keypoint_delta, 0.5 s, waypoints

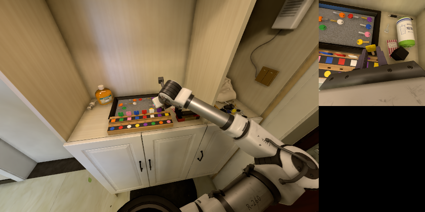R 11 356 484, -13 72 68, 87 -24 43, 26. Base. Head -12 38. Camera 457, 0 61 79, 100 0 0

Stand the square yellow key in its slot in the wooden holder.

R532529464518446552476465521 E500500
